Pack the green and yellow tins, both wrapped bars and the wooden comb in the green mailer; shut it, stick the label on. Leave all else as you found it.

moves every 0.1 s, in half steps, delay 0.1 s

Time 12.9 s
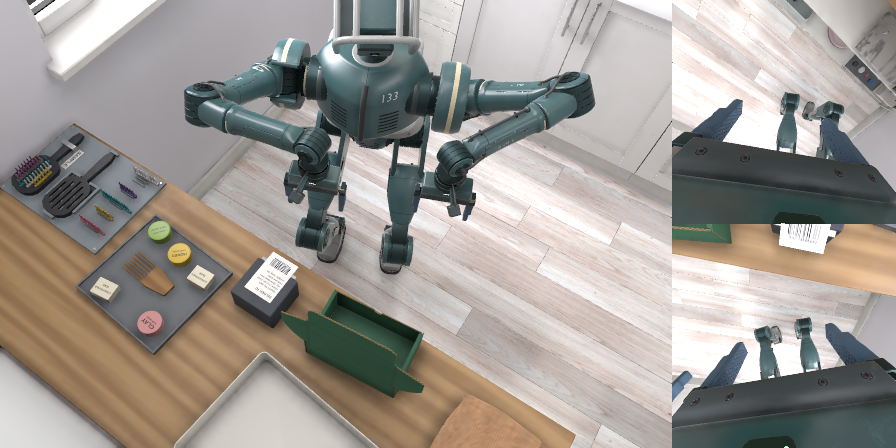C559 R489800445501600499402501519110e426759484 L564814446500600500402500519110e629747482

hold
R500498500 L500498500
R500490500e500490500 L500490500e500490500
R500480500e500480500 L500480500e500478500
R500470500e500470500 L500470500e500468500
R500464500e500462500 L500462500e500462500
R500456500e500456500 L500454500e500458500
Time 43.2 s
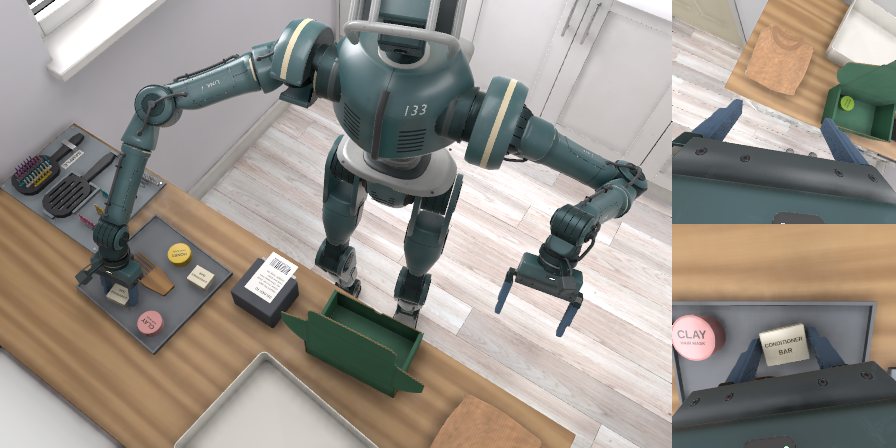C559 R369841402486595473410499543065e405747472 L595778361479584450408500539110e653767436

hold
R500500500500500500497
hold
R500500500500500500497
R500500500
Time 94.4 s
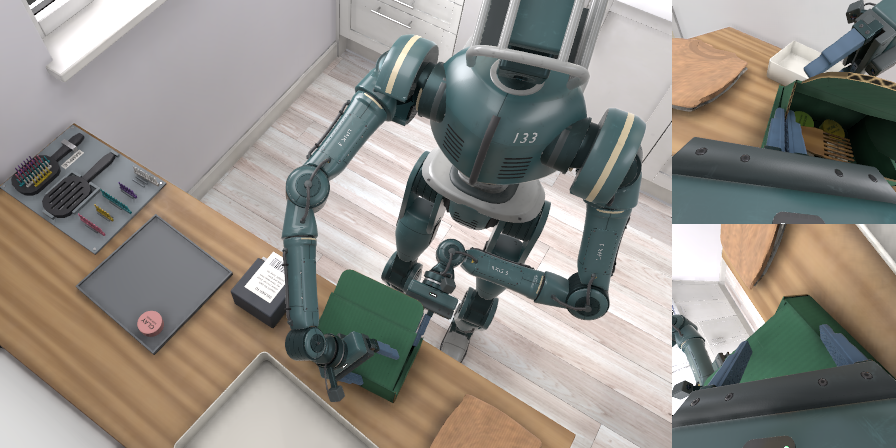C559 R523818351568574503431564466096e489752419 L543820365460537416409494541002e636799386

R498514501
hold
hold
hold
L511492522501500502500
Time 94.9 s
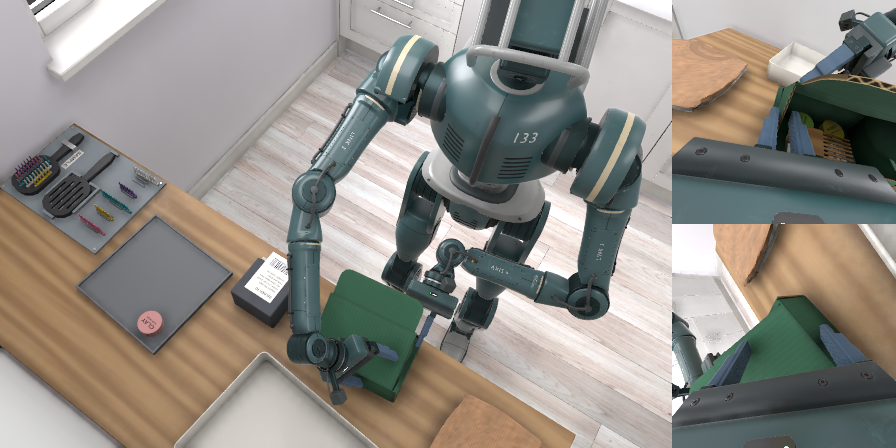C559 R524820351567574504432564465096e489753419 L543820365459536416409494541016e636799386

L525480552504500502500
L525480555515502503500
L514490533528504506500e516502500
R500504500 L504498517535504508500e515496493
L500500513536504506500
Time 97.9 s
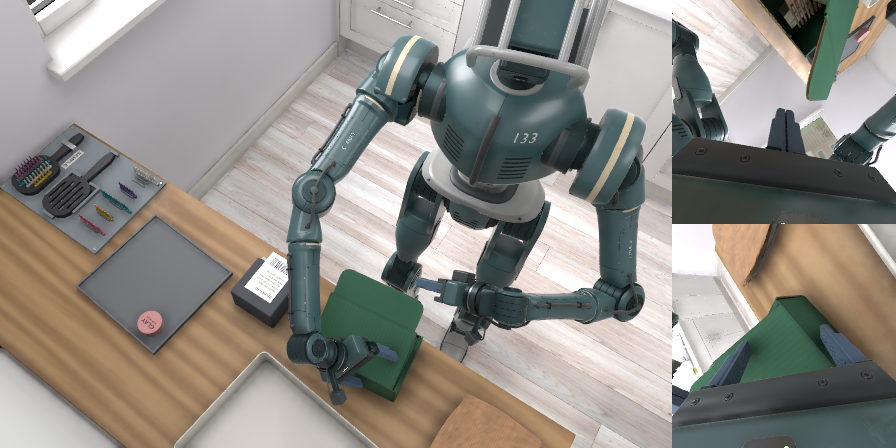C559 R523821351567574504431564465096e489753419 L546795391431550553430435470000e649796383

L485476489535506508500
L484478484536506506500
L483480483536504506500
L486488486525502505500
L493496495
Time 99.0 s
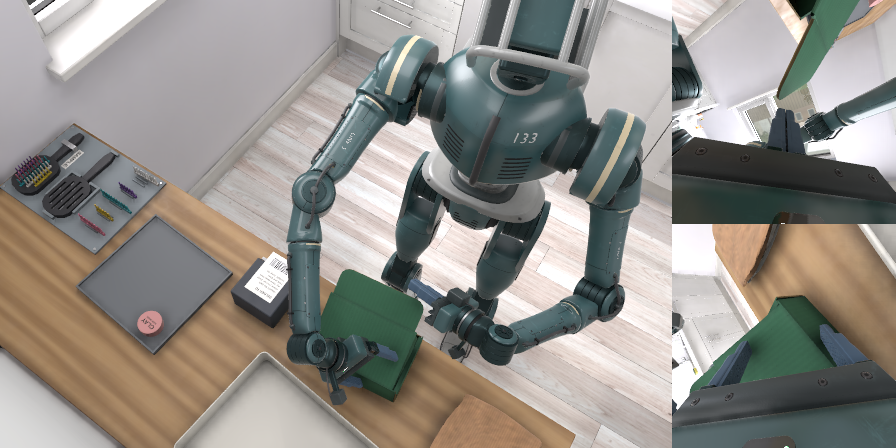C559 R523821351567574504431564465096e489753419 L541789387432523569433444452000e641797384

L499528496498500501500
L496520493
L497518497493500504500
L501520504479502507500
L505526509472504507500
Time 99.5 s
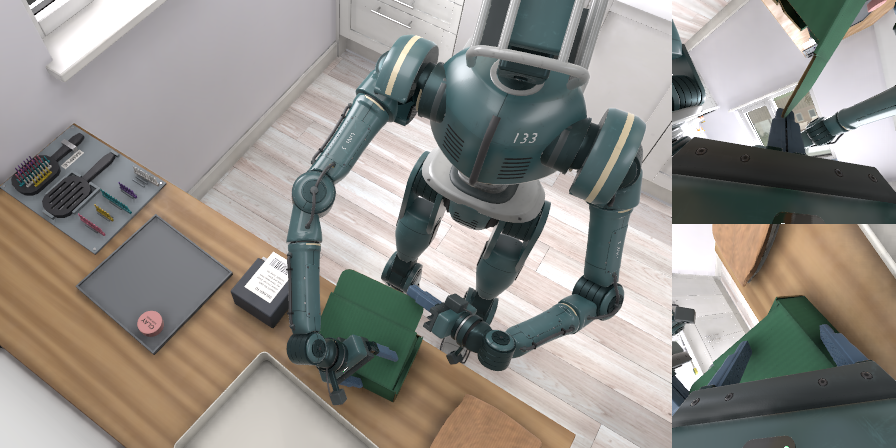C559 R523821351567574504431564465096e489753419 L541795387431525568434441455000e642798386

L505528509472506507500
L504532507472506507500
L502538506469504507500
L500542503471504506500
L499542498474504503500
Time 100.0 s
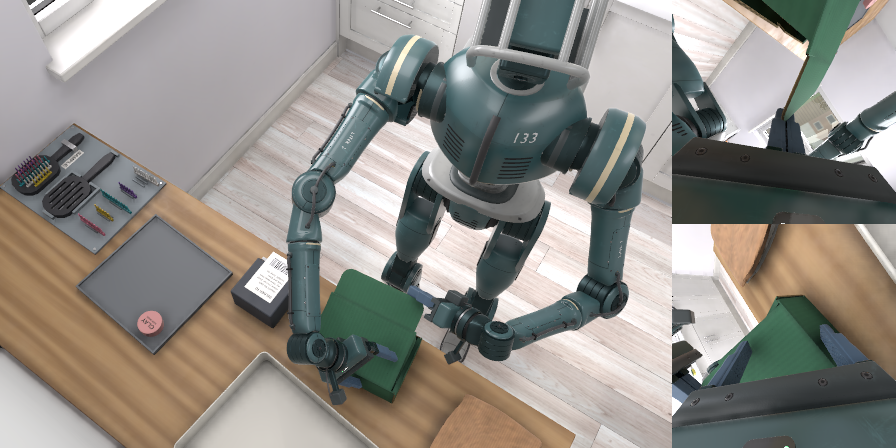C559 R523821351566575503431562464097e489753419 L542803390433538564437426476000e645799387

L498540491480504501500
L494538487482502500500
L492538481483500498500
L488536476483500498500
L487536472483500498500
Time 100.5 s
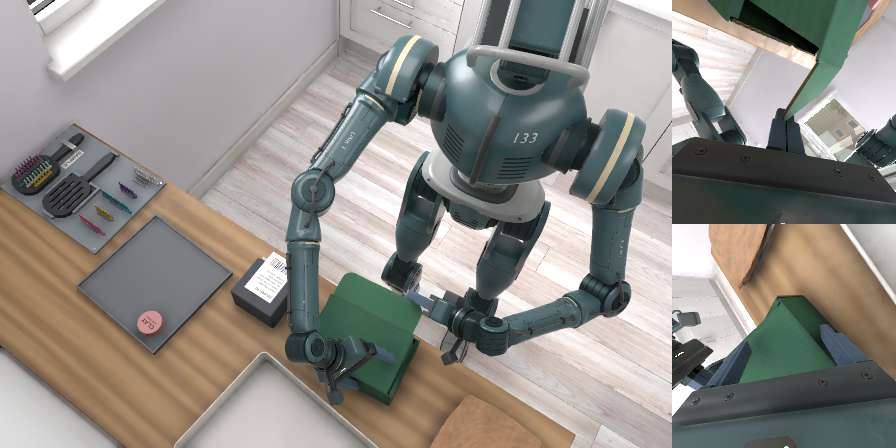C559 R522821350565576502430561463097e489752419 L542812389435547559437423492000e645798387

L486530473483502498500
L486526470481500502500
L483522467482498507500
L482518466482498510500
L482514466479498509500
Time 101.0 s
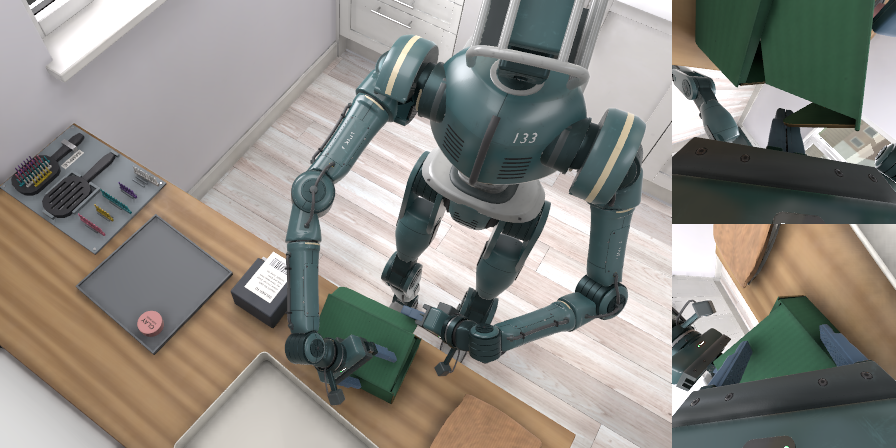C559 R523820350567574503431563465096e489753419 L539821383435555552438422505000e642798385

L487508475484498508500
hold
hold
hold
hold
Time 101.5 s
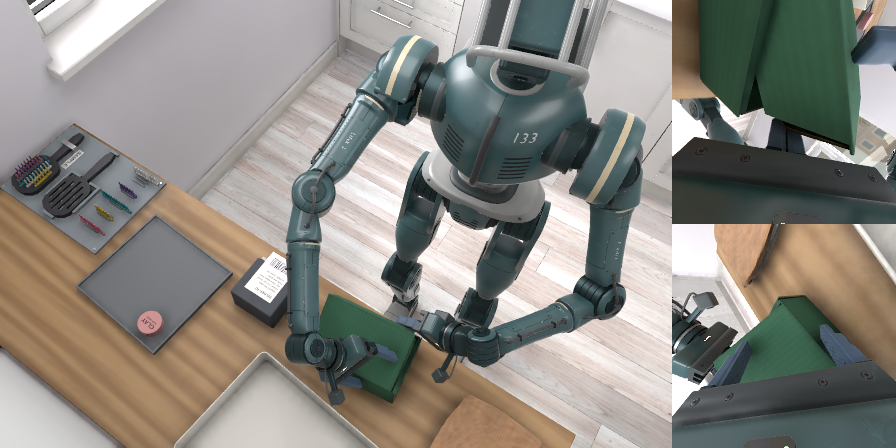C559 R523820350567574503432564465096e489753419 L538823380433557547441420512001e642798385

R501510504498498507500 L488500492495500504500
R498510504498496510500 L481506490489500506500
R499512506496496514500 L484504493488498507500
R501516507496498517500 L492498496488498507500
R502518509496498517500 L495496497488500507500
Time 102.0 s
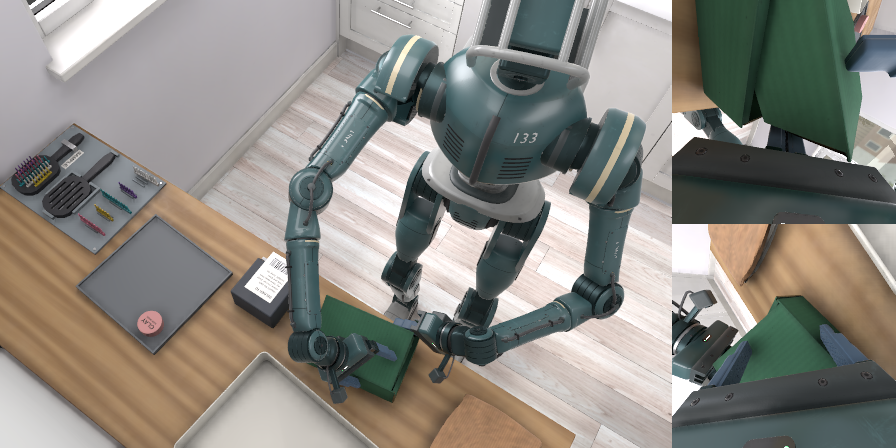C559 R522820351562578502428558463097e487750420 L536825380430558543444419519001e642799387

R502522509494496518500 L495494494486500509497
R502524509495496519500 L495490494488500507500
R502528509497496521500 L495488497491498508500
R502532512495496522500e494484499 L499488506491498508500
R502536512493496524500e496480498 L507486515491498508500
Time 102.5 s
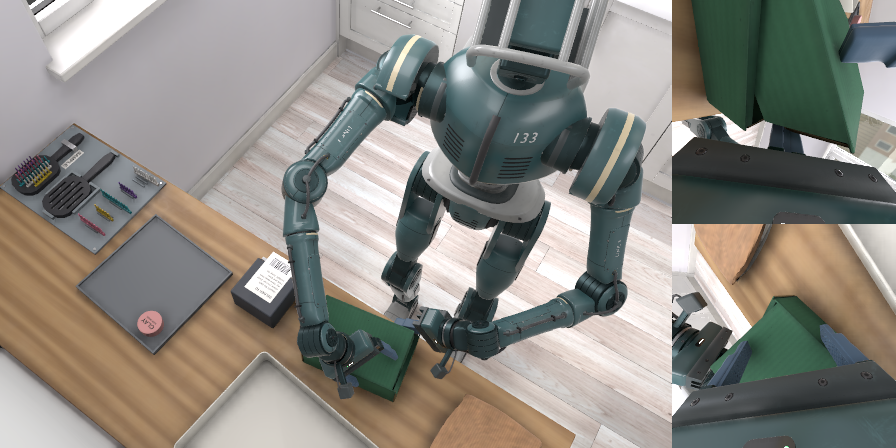C559 R522819351553585500422549460097e484745420 L537826381428558538449418526000e645800389

R502542512492496528500 L516476513
R500546513491498533500 L521462503497500503500
R500550516490498535500 L524454491
R500556518490496535500 L524450482
R499532506487498529500 L530462489
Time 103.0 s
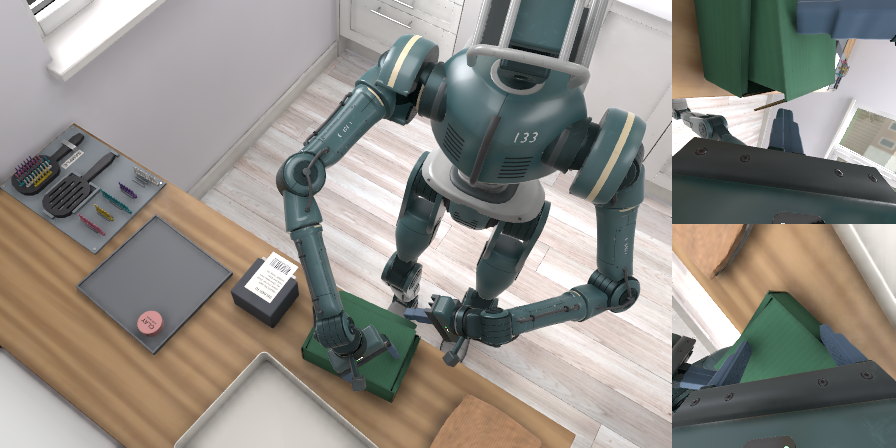C559 R523825354535594495415529456096e484740420 L543819383427558536450418529000e652798389

R497510500488500523500 L531466490
R497510500493500514500 L530468489
R499514498 L525472487
L514482491
L505494496
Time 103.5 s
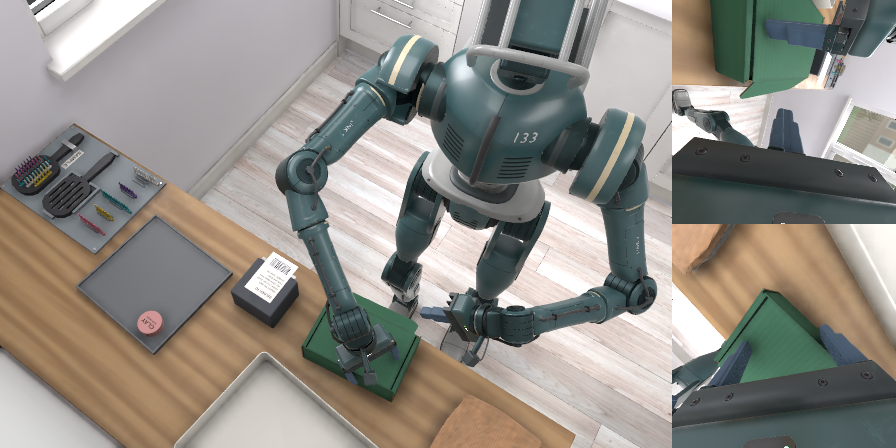C559 R523826354526596490413519455096e484737419 L550811380426558536450418529000e658795387

hold
R498514501498500504500
L499502498
hold
hold
hold
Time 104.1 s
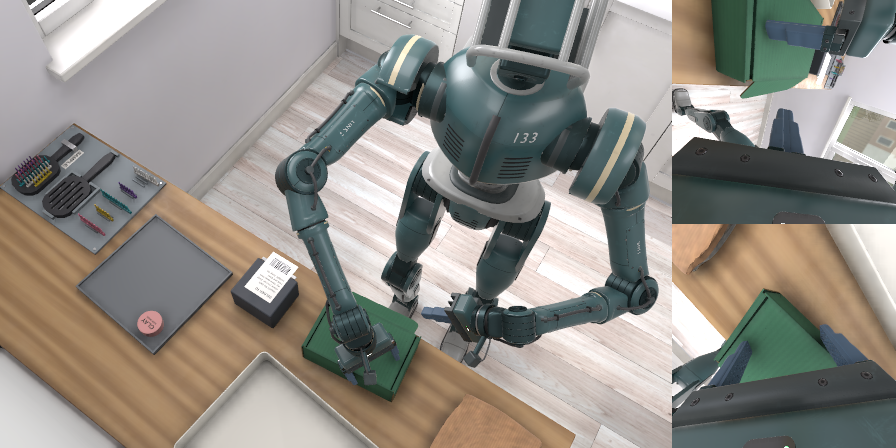C559 R523826354526596490413519455096e484737419 L550811380426557536450418529000e658795387

hold
L497500497
hold
L499502498
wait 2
R497508503500500503500 L509500495
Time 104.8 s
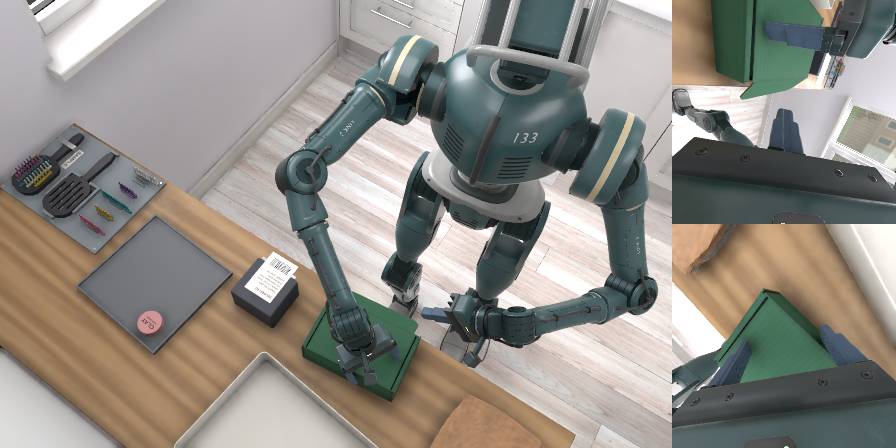C559 R523826354526596490413519455096e484737420 L550811380426557536450418529000e658795387

R495504507502500499500 L520500489
R495498504506500492500 L524500488
R497492500509500485500 L521500488
R498488494511500478500 L512500493
R501488494512500474500
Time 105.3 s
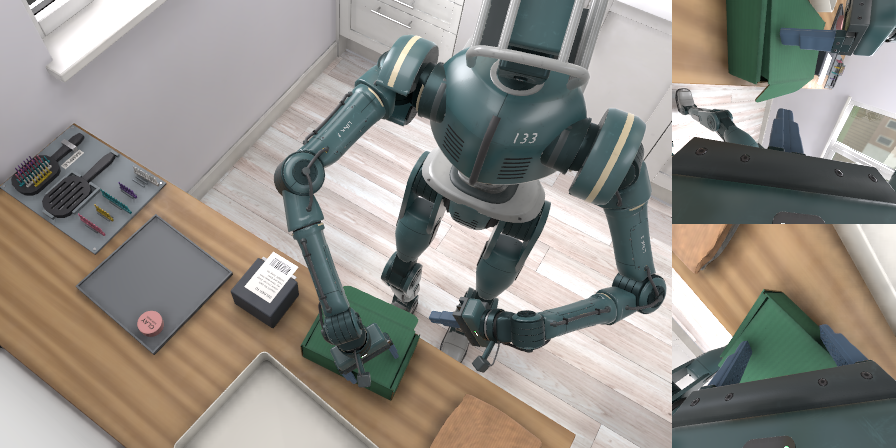C559 R522825354537593496416531456096e483741421 L554811377426557536450418529000e662793387

R502488493513502469500
R502488493512504467500
R501488492509504470500
R502488493507504474500
R503492495506502479500
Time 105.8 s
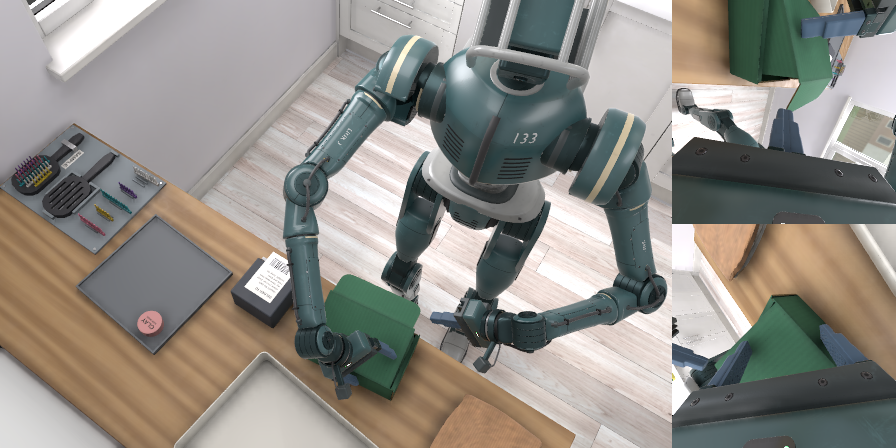C559 R522821352561579503428558462096e486751420 L554811377426557536450418529000e662793387

R502496496504502486500
R500498497502502493500
hold
hold
hold
L511508530515498493500
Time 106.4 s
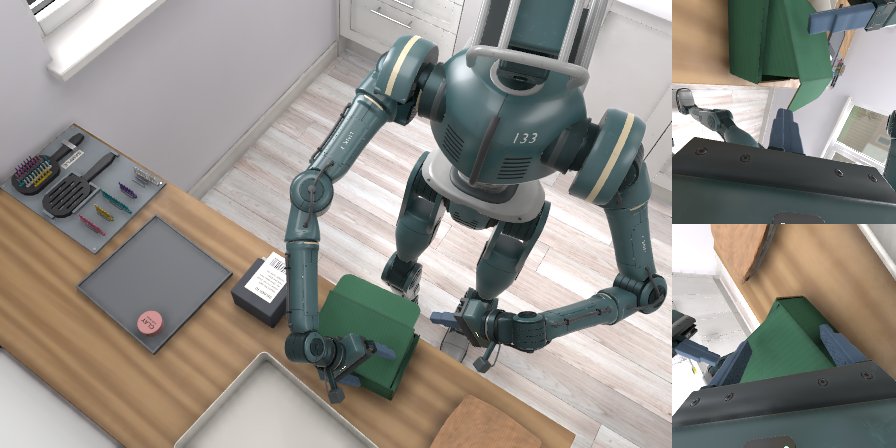C559 R522821352567574504431563464096e488753419 L554811377426557536450418529000e662793387

L519516557527498486500
L498516567531500485500
L464512560530500486500
L433510550525500487500
L418510539521500491500
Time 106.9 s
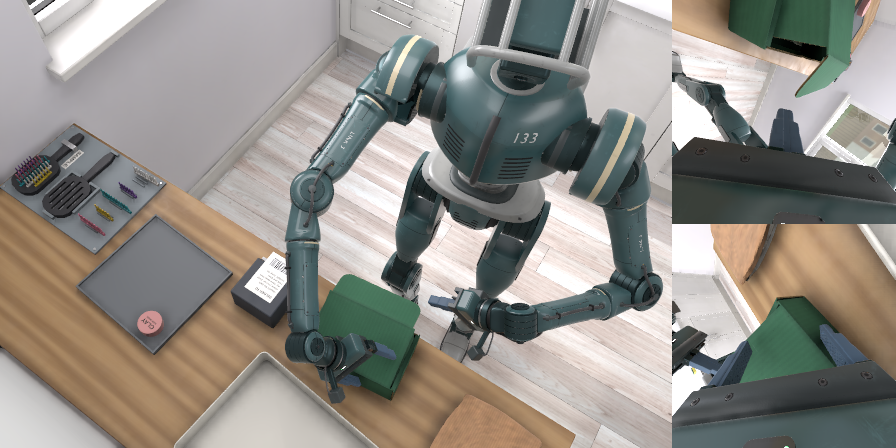C559 R522821352567575504431563464096e488753419 L553814390432556547441420511000e659796389

L440506516513500494500
L474506493
L492506484
L494508484498500501500
L493508482496500501500
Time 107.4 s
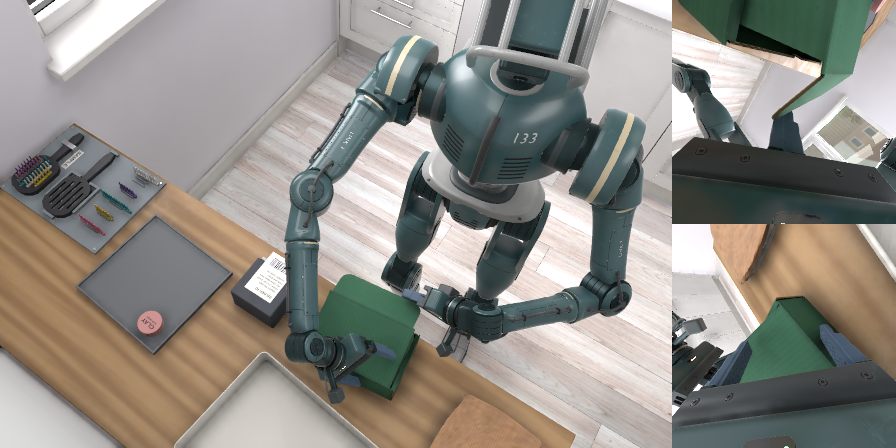C559 R522821352566575504431563464096e488753419 L541816393435554553437422503000e646799388

L490508482
L490510482498500501500
L491512479497500503500
L489512478495498504500
L488516476494498502500
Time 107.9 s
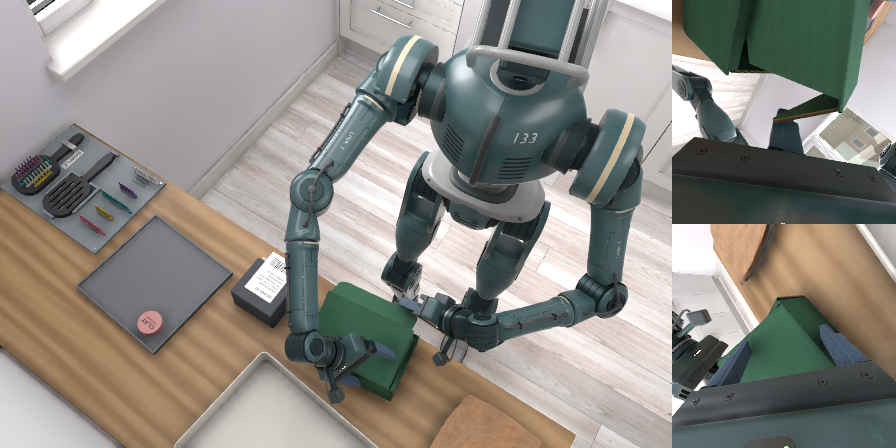C559 R522821352566575504431563464096e488753419 L538819388434555552438421505000e643799387

L486518473494500502500
L486518470493500504500
L486516470493500504500
L488514473493500504500
L492508484
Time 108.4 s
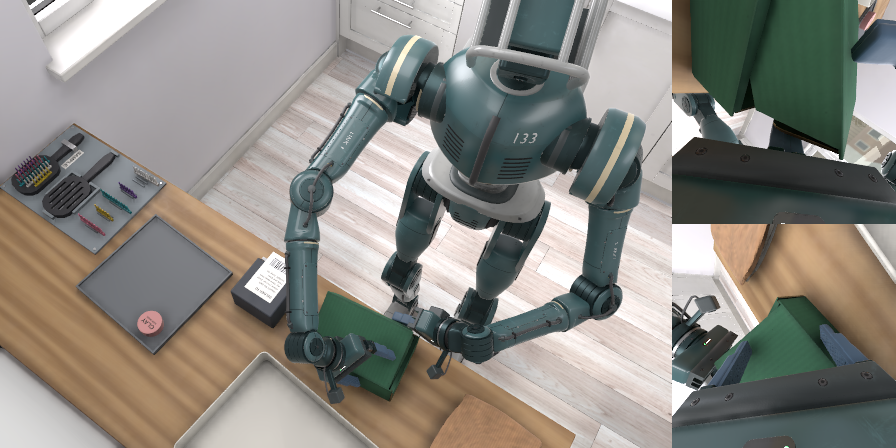C559 R522821351566575503431563464096e488753419 L535823381433556548441420510000e639798385

L495504491
hold
hold
R507504505500502503500 L501502489496504501500
R507504505499504506500 L504500483489508506500
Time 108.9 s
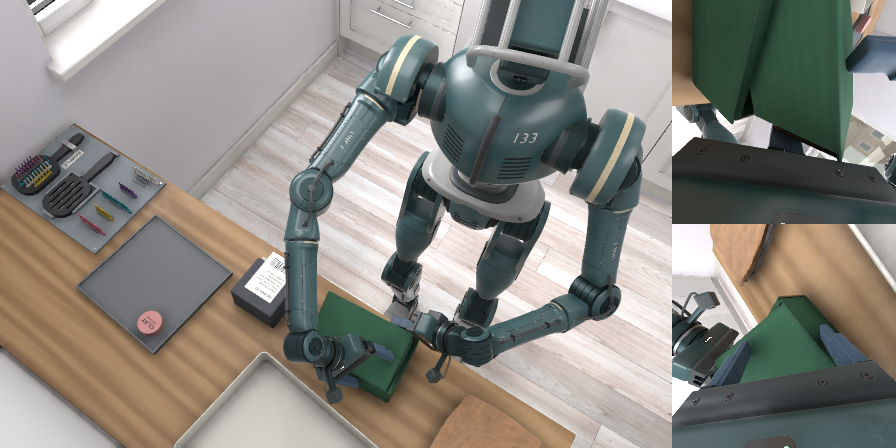C559 R521820351565576501429562465096e487752420 L534824380432557546442420513000e640798385

R506508508499502511500e485480504 L503500487488508507500
R506512511497498515500 L500498490489504506500
R505516512495494519500 L499498493489500506500
R504522515497494521500 L498496494489500506500
R503524513497496521500 L498496494493500504500
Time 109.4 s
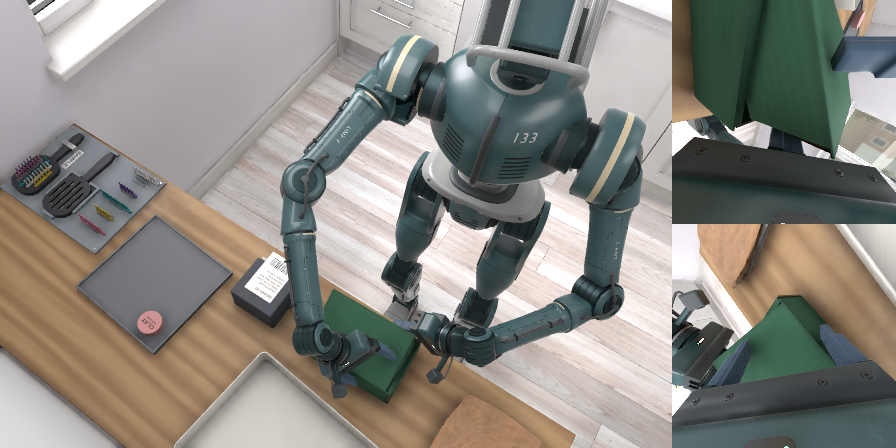C559 R522822352555583499422551463096e484747421 L535824378430557542448418524000e641798385

R501512507496496517500
R501512507
hold
hold
hold
R501514504499502511500
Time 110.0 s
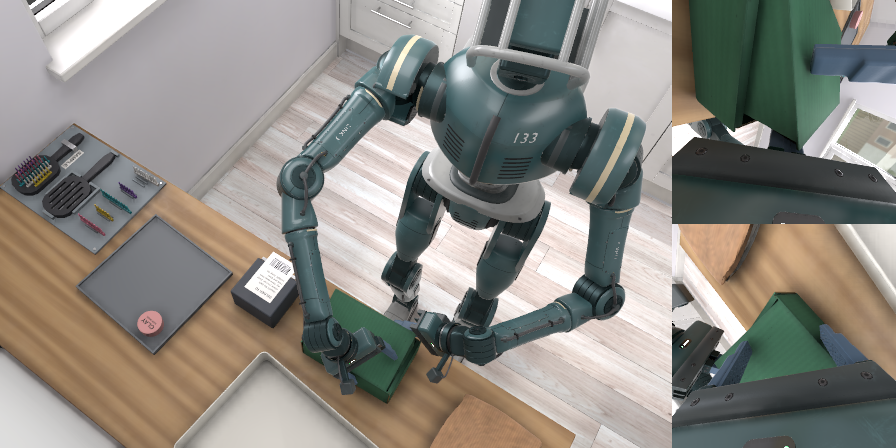C559 R522822352550587498419545462096e483745421 L535825378430558542448418525000e642798385

R501516507497504515500
R502518509496504517500 L503494503
R502520509496500517500 L508490509
R502520506497498518500 L518484509
R501516504497500518500 L526476507
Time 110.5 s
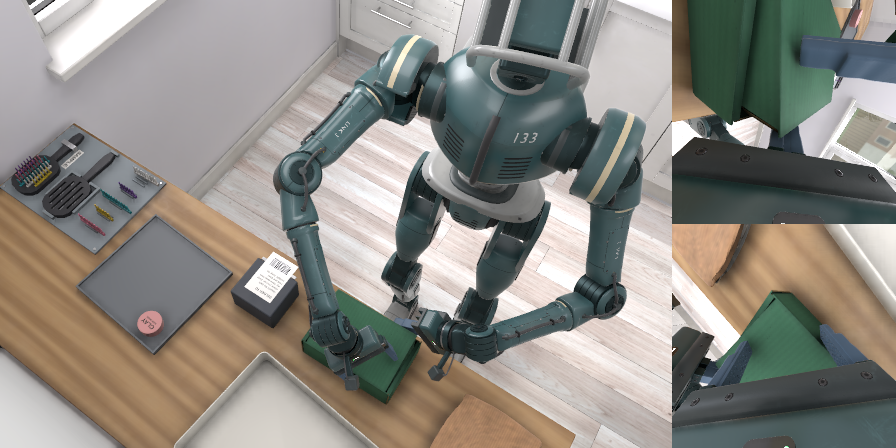C559 R522824353539592493414534463096e482740421 L536823380429557542448418525000e644798386

R498512501494500518500 L532470505
R498510501493500516500 L531468500
R498508501493500514500 L529468494
R498506501495500509500e508480491 L528470487
R500510500498500507500 L527470486
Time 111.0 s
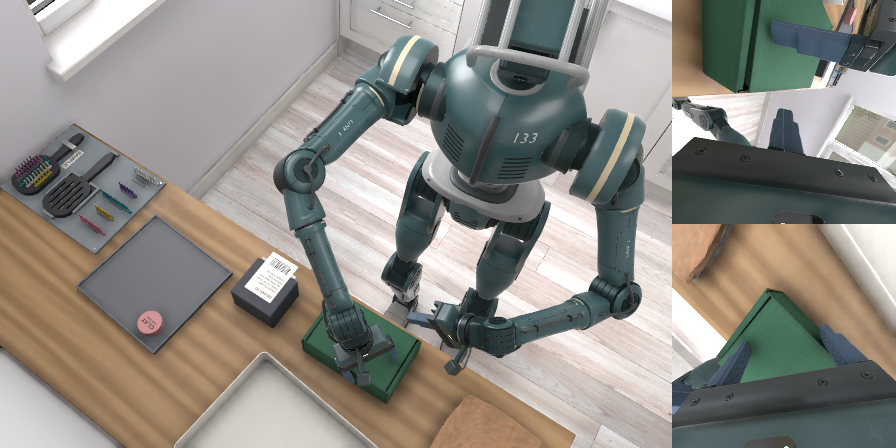C559 R522826353526596488410520461096e484735420 L544815379429557541448418525000e651796384

R500512500 L525470487
R500510500 L516482492
hold
hold
hold
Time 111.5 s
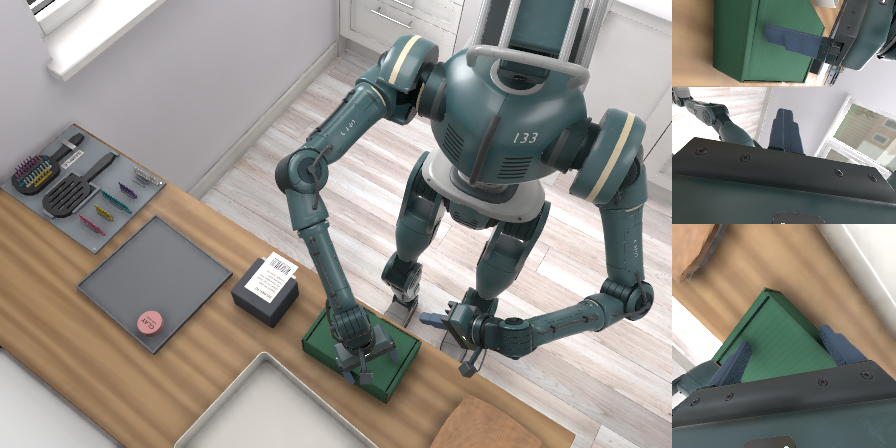C559 R522827353525596488410518461096e484735419 L549810377429557542448418525000e654794383

R496480495497498503500 L515472474499492496500
R492454491495496504460 L533442449496482493500
R491444489491492508460 L540428439496480493500
R489454496487488513460 L540430441496480493500
R484460503484486516460 L539432440496480493500
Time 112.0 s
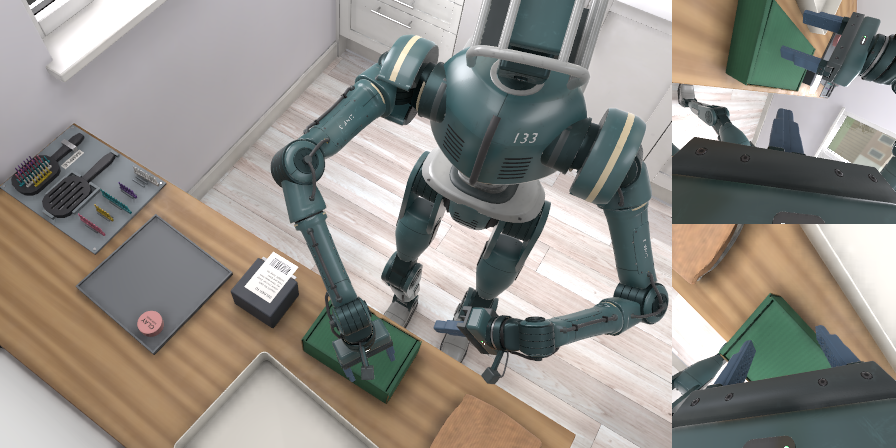C559 R520818352520597483411510455076e482728421 L556796364428562530441422519000e660787377

R482462507483486514460e478468523 L540432441498480491500
R482464510485486513465e474474529 L541430440498478491500
R482466512485486513500e474478529 L540430439495478491500
R484470516486486514500e474480532 L539432440495480491500
R486472514485486513500 L537436444496482493500
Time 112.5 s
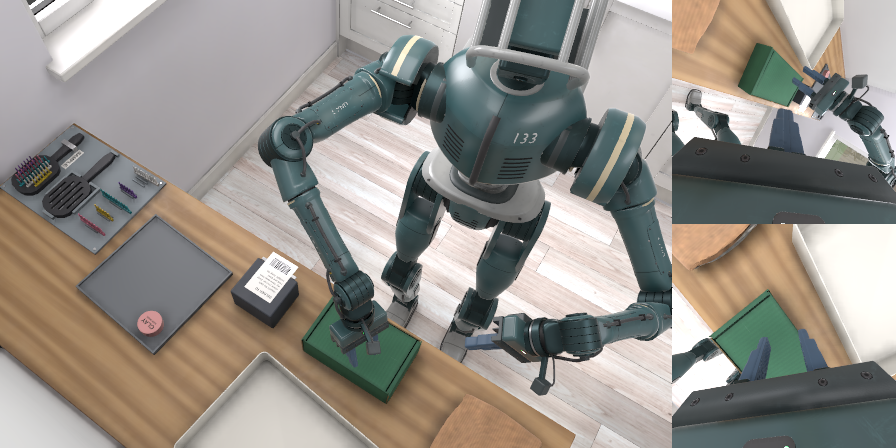C559 R515808355510595470418491444032e476720428 L567777348429569513432428509000e665776369

R491482508491492508500 L525460464499488496500
R497494503 L508486488
hold
L498502501
hold
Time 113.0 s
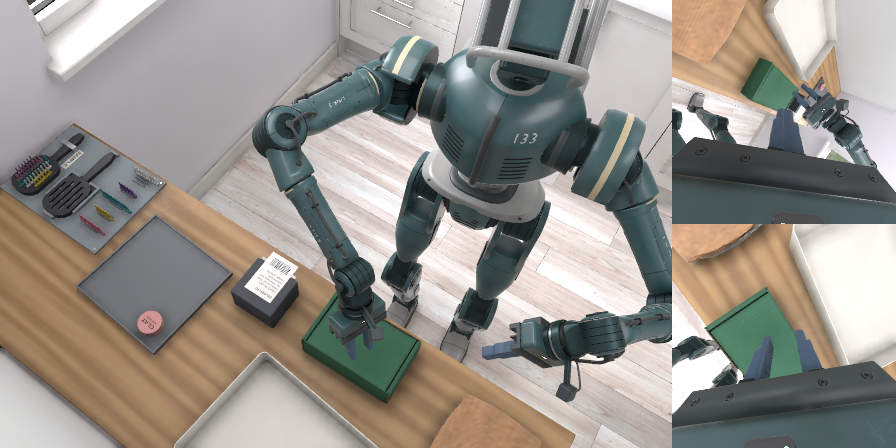C559 R514806356508594467420486441032e475718430 L570772343430570509430429506000e665773367

hold
hold
L500500503
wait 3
B500500497
B499503488
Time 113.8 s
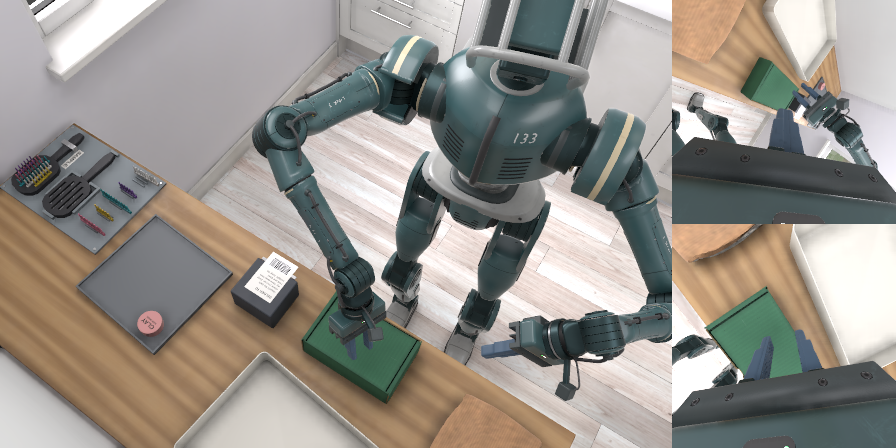C559 R514806356508594467420486441032e475718431 L570772344429570509430429506000e665773367

B499506475
B498509461
B497511450
B497514440
L500500500 B497515433
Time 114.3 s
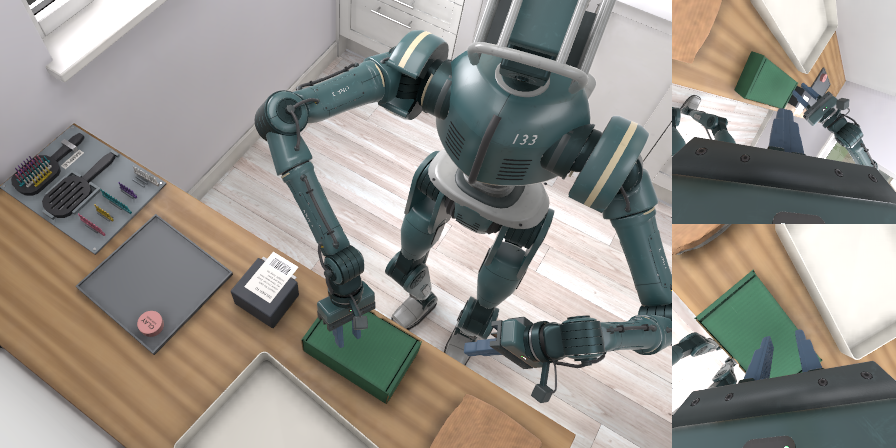C559 R504806366503594466413486452032e476718447 L559772346431570518431429515000e655773355

B497517427
B496517426
B496517426
B497516428
B497515431
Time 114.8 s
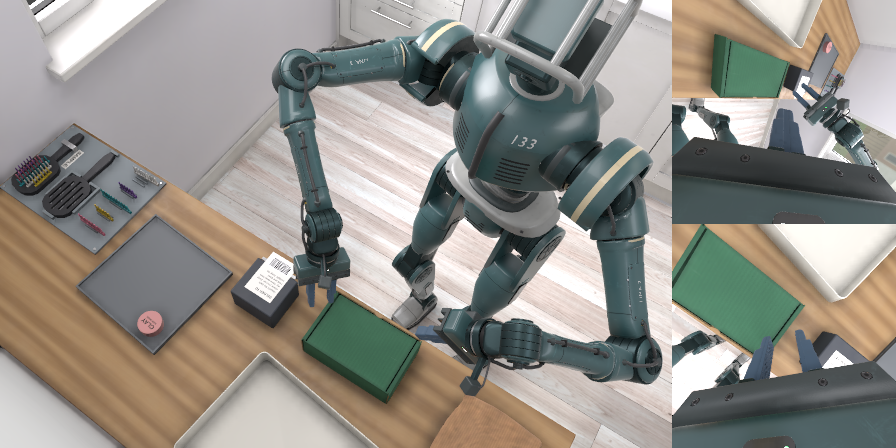C559 R490806389494594466404486478032e484718475 L537772356439570536438429533000e631773338

B497514439
B497512449
B498509460
B499506472
B500503486
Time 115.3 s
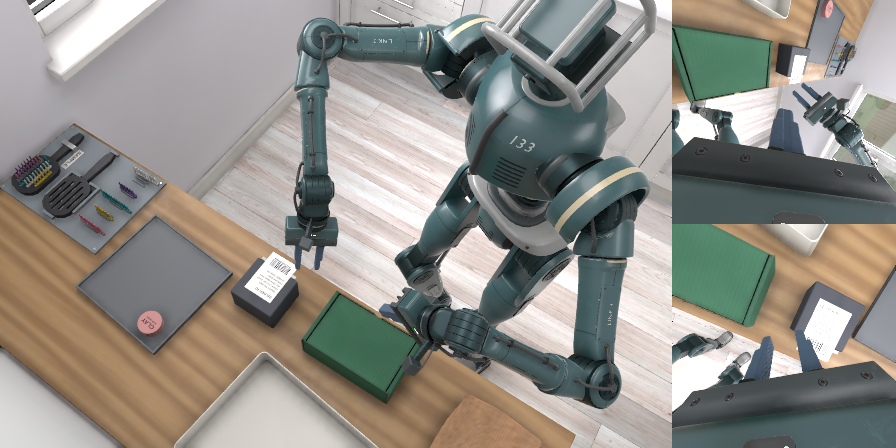C559 R484806408488594468401486497032e494718492 L523772366447570548446429545000e614773331

hold
hold
hold
hold
R498502507497492513500e499502514
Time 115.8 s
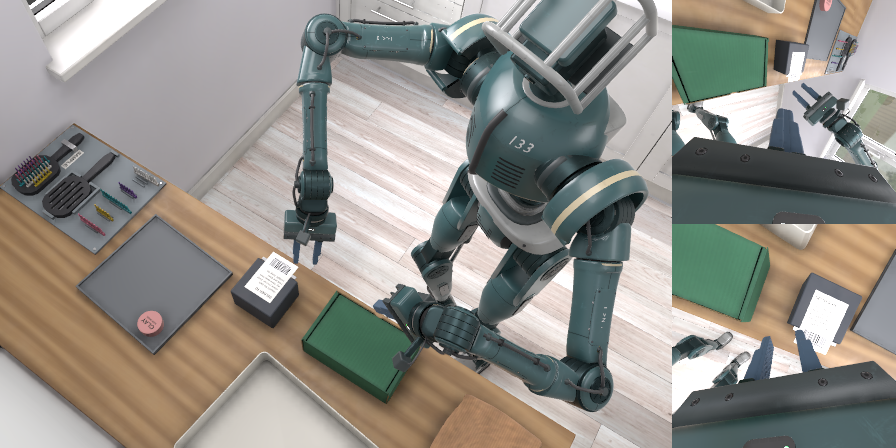C559 R483806410487594469401486498032e494718492 L522772367448570548446429545000e613773331

R496502514493482524500e497506528
R495500519493480529500e497508534
R495500519493480529500
R498502517493478529500e498512535
R498502520493478529500e497528544
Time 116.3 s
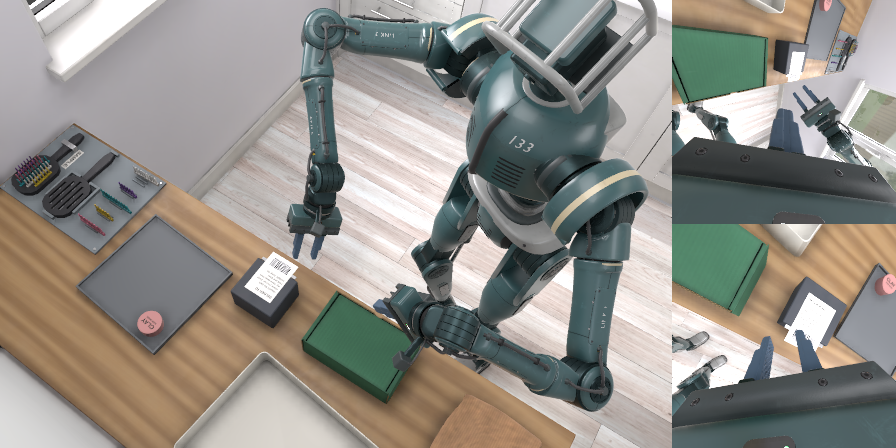C559 R482806414472588461408464484032e493721501 L522772367448570548446429545000e613773331

R497500521493480529500e498530545
R495502522493480529500
R496506524494480528500
R495508525493480529500
R495512525492478528500
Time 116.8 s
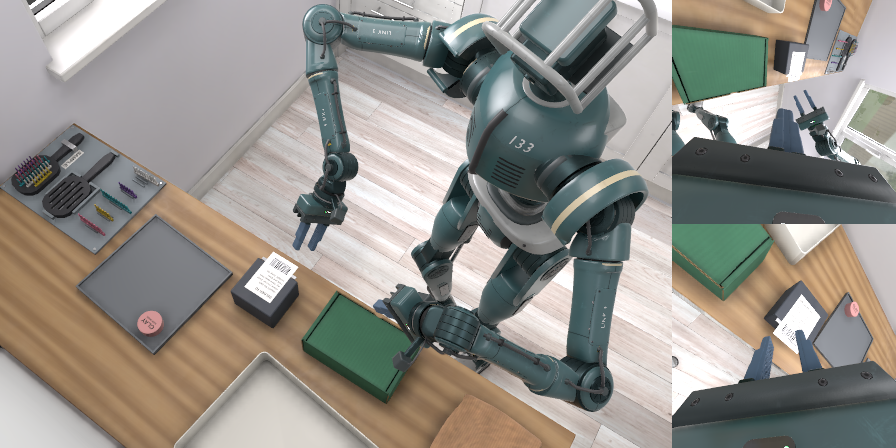C559 R481807420459575449426440471032e494729513 L522772367448570548446429545000e613773331

R492516525492478528500
R489520525493480529500
R489526522493480529500
R487528519493480529500
R484528516491480530500
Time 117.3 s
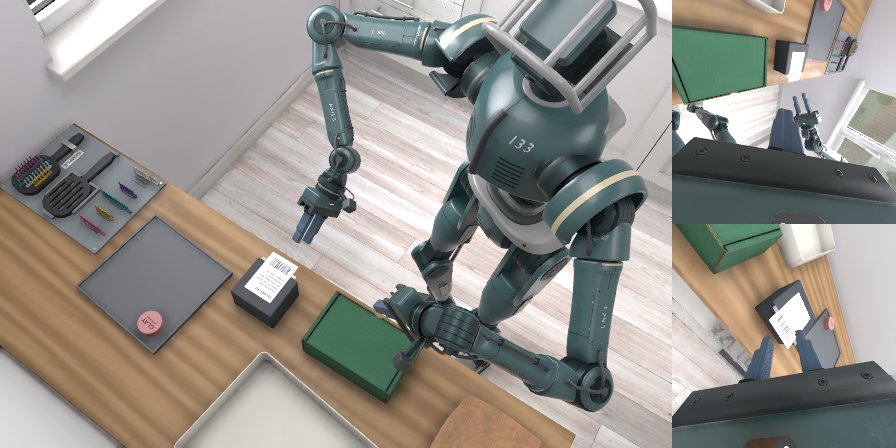C559 R479813426452560436451421464032e497740525 L522772367448570548446429545000e613773331

R484530508493478529500
R483528501493480526500e513540513
R490516498496488517500
R497506500498496507500
R500500500
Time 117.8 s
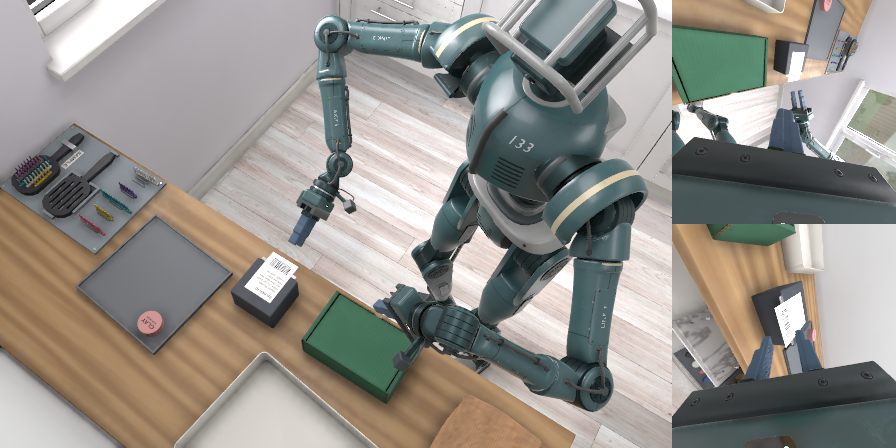C559 R475819428451545426474411462032e500749528 L521772367448570548446429545000e613773331

hold
R496502495
R484514477
R470524460
R469526456
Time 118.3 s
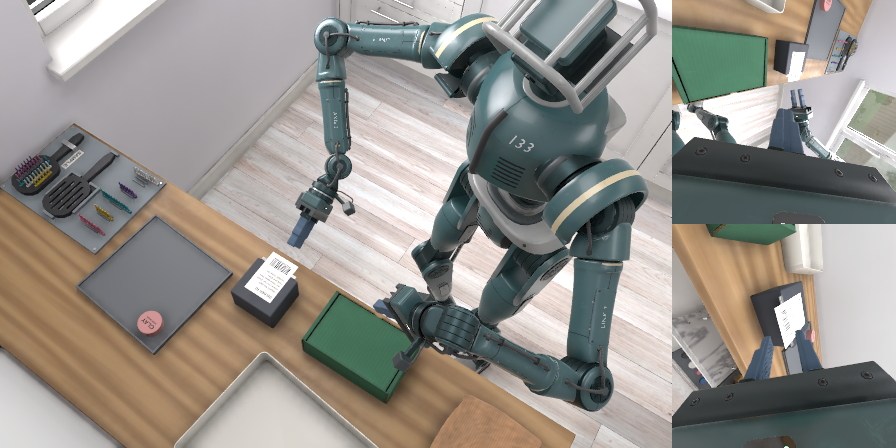C559 R472821425451545426475411463032e499751524 L522772367448570548446429545000e613773331

R475522463501500502496
R485506479
R495490494500502500496
hold
R501496502500500500496
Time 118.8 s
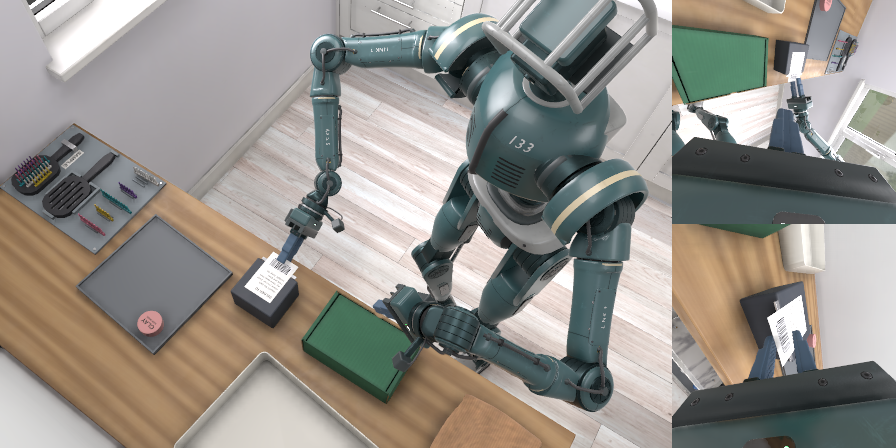C559 R468823418450545426475411463024e498753518 L522772367448570548446429545000e613773331

hold
R500500500500500500496
hold
R500500500500500500496
hold
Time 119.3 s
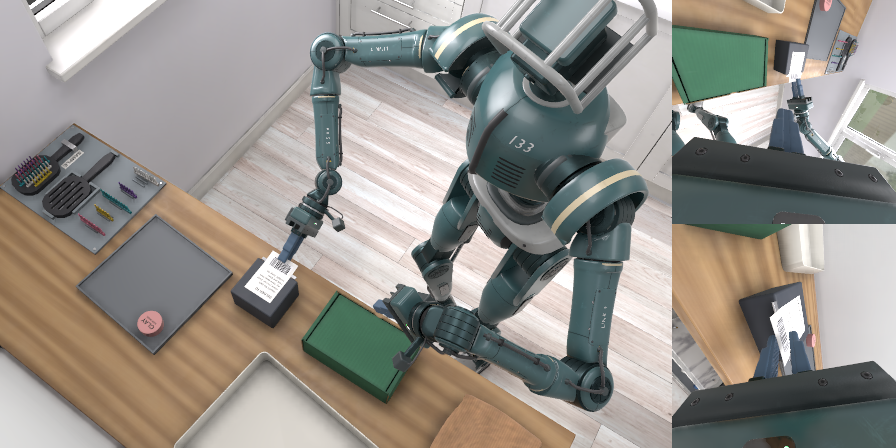C559 R468823418450545426475411463013e498753519 L522772367448570548446429545000e613773331

R500500500500500500497
hold
R500500500500500500497
hold
R500500500500500500497
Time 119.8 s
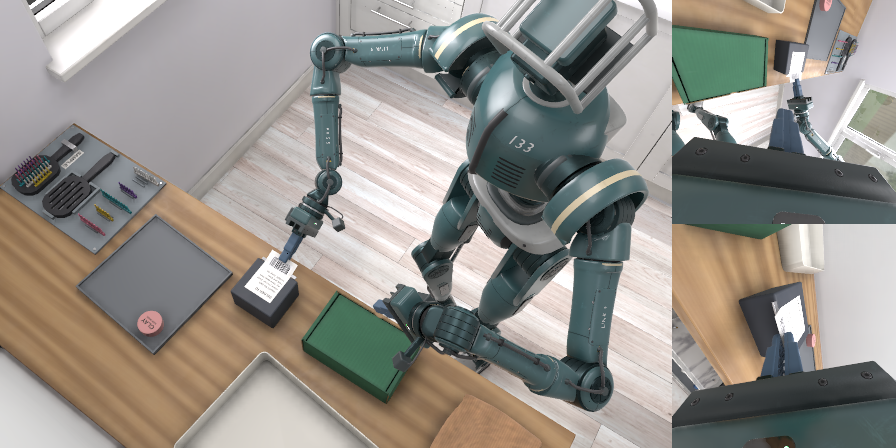C559 R468823418450545426475411463002e498753519 L522772367448570548446429545000e613773331

hold
hold
R500472503 L501536489499496498500
R504438499e488446505 L502572475499492498500
R522422479 L504588471497492500500
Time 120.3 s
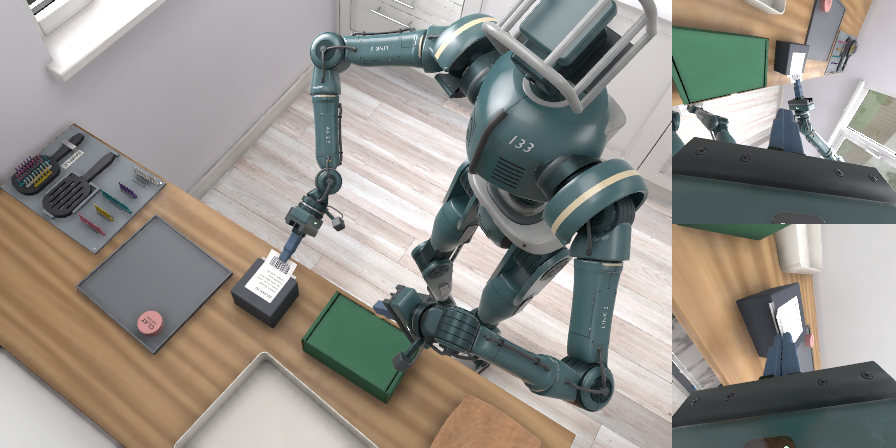C559 R468818418450545426475411463000e497748520 L522777365448571547445430545000e617775332

R545434460 L506588469496492498500
R567458443 L504588471496492498500
R581478431500498500500e486492426 L503588469497490497500
R587490426 L503586469499490498500
R585492427 L503584472497492500500
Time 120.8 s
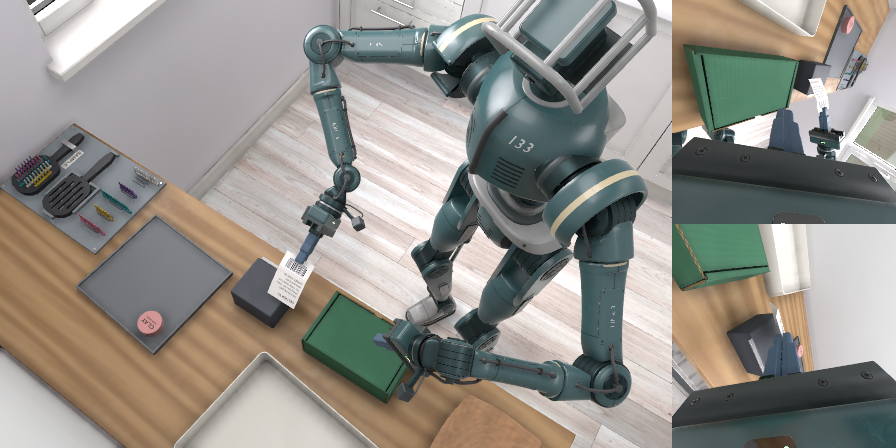C559 R484806405451545426475411462000e493742505 L523801357445573541440432542000e626780335

R588494428500498500500 L503588472496492498500
R587496426e509518404 L504582473497492497500
R584498426500498500500e517516401 L503550482499494498500
R584498426
R587498426
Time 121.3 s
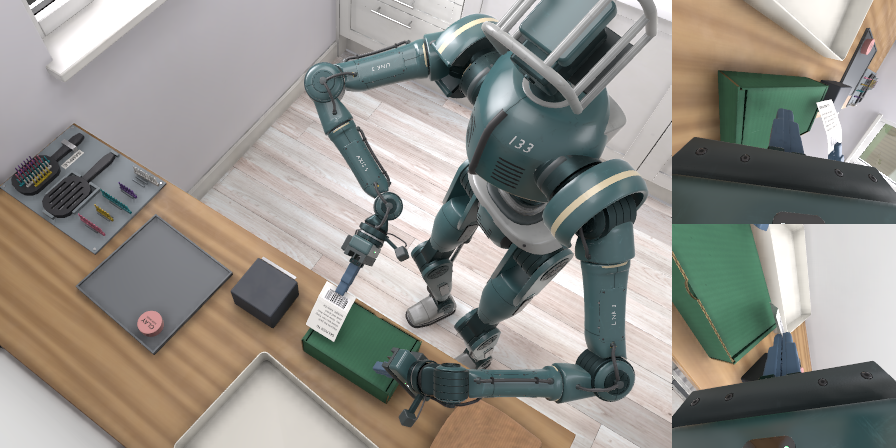C559 R507805385452546425475411462000e497748479 L524820351444574536437433540000e629784339

R578496431
R548498458e524510447
R519498485
hold
hold
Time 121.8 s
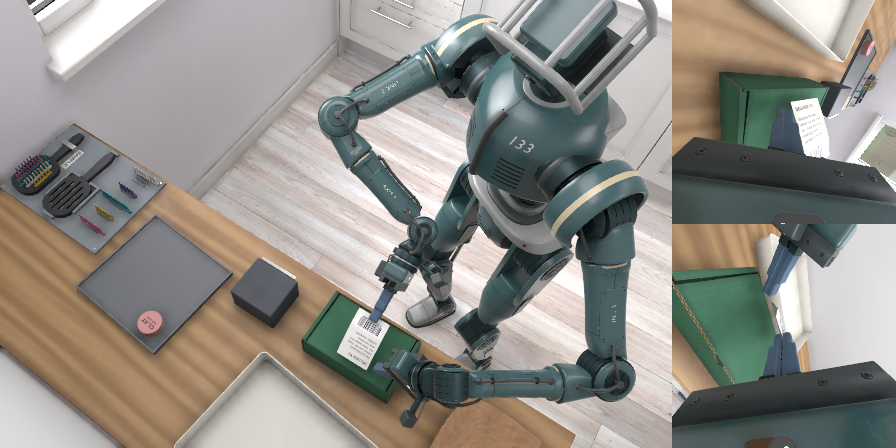C559 R520804373452546425475411462000e502751467 L524819351444574536437433540000e629784339

hold
hold
hold
L499500498
hold
hold
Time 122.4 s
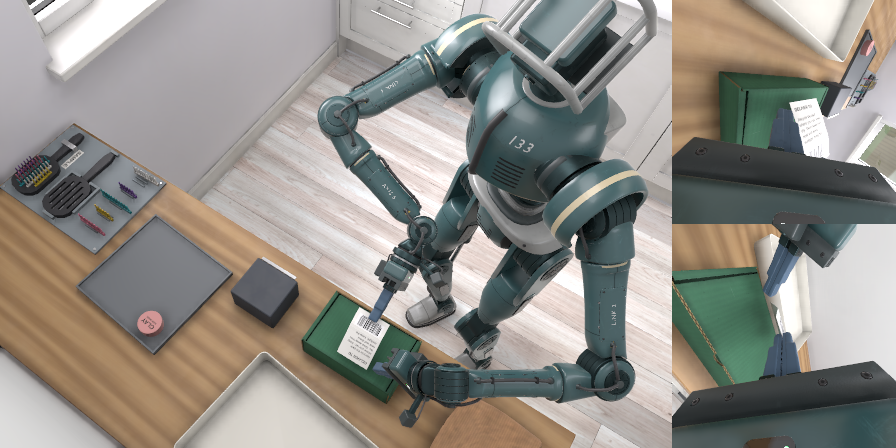C559 R520804373452546425475411462000e502751467 L524819351444574536437433540000e629784339

hold
R494522505
R489544509 L498500501
R495550512 L483500511
R504544515498500501500 L465502521
